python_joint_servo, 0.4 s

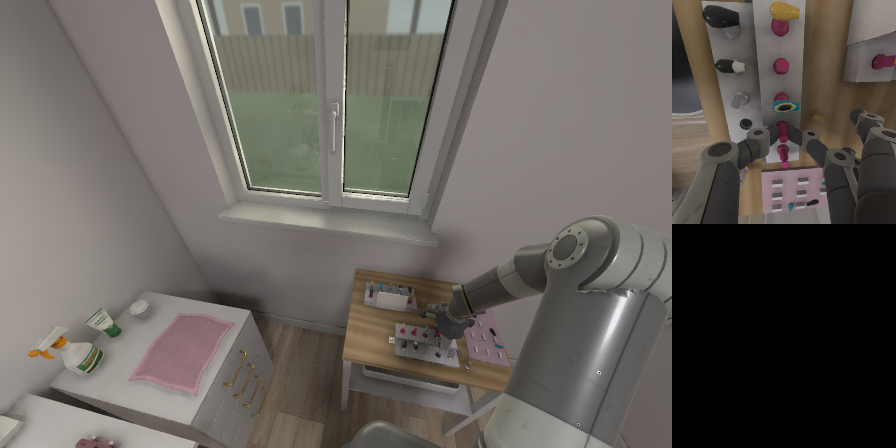R joints 17 37 14 123 -30 18 8, 531 -30 58, 12 1 -99, 99 10 12, 7, tips 0 -18 175, 30 94 176, 0 12 177, -30 94 176. Torso joints 768. Base. Camera 21 187 890, 74 28 -62, 35 -94 0
arm.servo_j([0.292, 0.642, 0.242, 2.144, -0.530, 0.317, 0.138])
arm.gripper.move(0.007)
arm.move_thumb(0.000, -0.018, 0.175)
arm.move_index(0.030, 0.094, 0.176)
arm.move_middle(0.000, 0.012, 0.177)
arm.move_ring(-0.030, 0.094, 0.176)
torso.move(0.768)
base.move(0.000, 0.000, 0.000)

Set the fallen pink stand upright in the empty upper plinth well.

arm.servo_j([0.291, 0.642, 0.241, 2.145, -0.529, 0.314, 0.138])
arm.gripper.move(0.010)
arm.move_thumb(0.000, -0.020, 0.175)
arm.move_middle(0.000, 0.015, 0.178)
